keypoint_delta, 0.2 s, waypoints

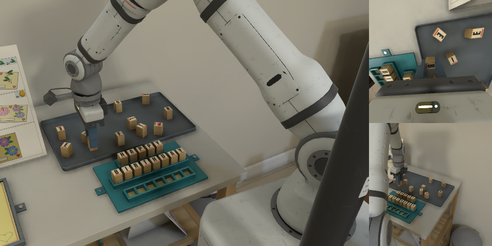R -218 614 800, 0 100 -1, -46 1 89, 23. Base. Camera 670, 3 57 82, 100 -5 0

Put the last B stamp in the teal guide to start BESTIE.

R504475494498500508505501492 B500500500
